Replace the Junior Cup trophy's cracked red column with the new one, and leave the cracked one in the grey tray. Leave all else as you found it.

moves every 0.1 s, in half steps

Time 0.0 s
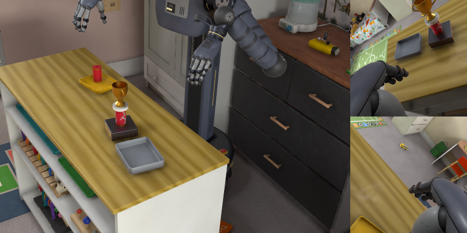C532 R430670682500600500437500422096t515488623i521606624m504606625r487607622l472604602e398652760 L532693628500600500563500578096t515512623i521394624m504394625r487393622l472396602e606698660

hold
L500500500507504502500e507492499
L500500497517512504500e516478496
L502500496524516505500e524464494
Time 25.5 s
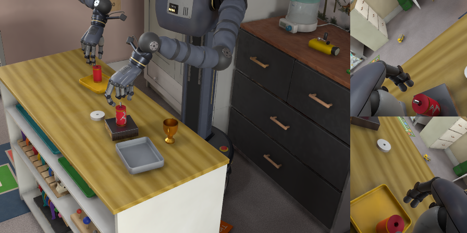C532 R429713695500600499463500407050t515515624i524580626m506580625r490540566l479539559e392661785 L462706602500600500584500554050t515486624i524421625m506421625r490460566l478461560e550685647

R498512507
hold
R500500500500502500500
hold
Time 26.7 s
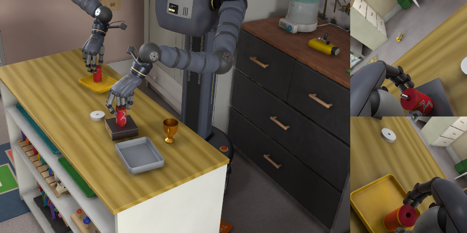C532 R429724696500600500462500407039t515521624i523575626m506576625r490540565l479539559e392665786 L463716602500600500584500554039t515479624i524424625m506425625r490460565l479461559e552690649

R500506500t500503501i500494500m500495500 L500508500t500497500i500504500m500505500r500500501
Rt500503500i500495500m500495500 L500502500t500497500i500504500m500504500
Ri500495500m500495500 Li500504500m500504500
Rt500499500i500500499m500495500 Lt500502500i500504500m500499500
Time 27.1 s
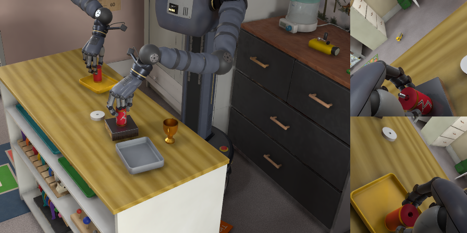C532 R429725696500600500462500407031t515524625i524570626m506570625r490540566l478539559e392666786 L462717602500600500584500554032t515476624i524429625m506429625r490460566l479461559e552691649

Rt500503499i500497499m500499499 Lt500496499i500502499m500502499r500500499
R500498500t501513497i499494498m500496498r500500498l501500499 L500498500t501487497i499505499m500506498r500500497l500500498
R501482499t501518496i499492499m500495498r500500497l501500497 L500484500t501485497i499506499m500507498
R503464492t501516496 L500466500t501489498i499505499m500505499r500500497l501500497
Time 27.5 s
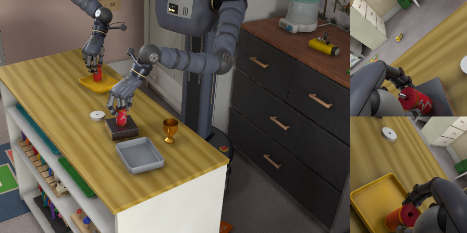C532 R429724696500600500462500407029t515525624i524570625m506569625r490540564l479539558e392665786 L462716602500600500584500554030t515474624i524429625m506430625r490460564l479461558e552690649

R514456465500496500500r500500497l501500497 L501442501t501488497i499507498m500506498r500500497
R524458434500494500500t501514497i499491498m500493498r500500497 L501422501m500507498r500500497l501499498
R530462412500492500500l501501498 L501410499t501485496i499509498m500509497r500500497l500500498
R532466405501492501500r500500497l500500498 L503412494t501483495i499510498r500500497l500500498
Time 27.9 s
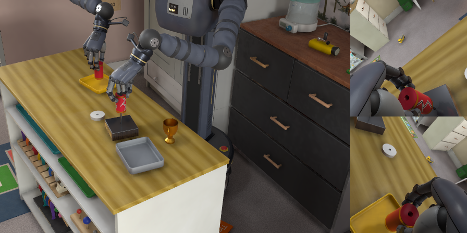C532 R433715684501600500466500406029t515525624i524570625m506569625r490540561l479539555e392664772 L463701602500600500584500554029t515474624i524430625m506430625r490460561l479460555e550684646

R535466402500492500500 L520436471t501481495i499511498m500510497l500500498
R536466404499492501500t502515496r500501497l500500498 L538468443t502480495r500499497l500499498
R536468404499494501500t502516496i499491498 L550510427l500499498
R535468402500494500500t502519494i499490497m500492497l500501499e532482414 L550542424l500499498
